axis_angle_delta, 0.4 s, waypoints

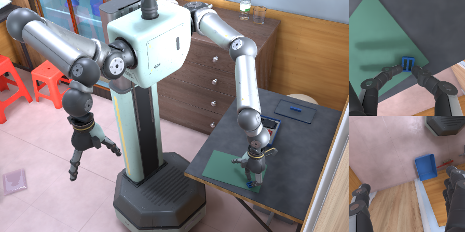R 361 -526 1136, 0 0 -100, 0 100 0, 126, tips 0 -75 145, 23 74 147, 0 74 147, -23 74 147. L 621 -47 833, 0 1 -100, 92 -40 -1, 14, tips 0 17 145, 23 -103 129, 0 -15 147, -23 -102 129. Base. Camera 1080 -859 1972, -55 51 -66, 71 71 -4

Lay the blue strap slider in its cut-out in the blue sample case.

right position: 0.0 0.0 0.0
left position: 0.0 0.1 -0.9; gripper: 0.0; thumb: 0.0 -0.6 0.0; index: 0.0 0.0 0.0; middle: 0.0 0.6 0.0; ring: 0.0 0.0 0.0
base: 0.0 0.0 0.0
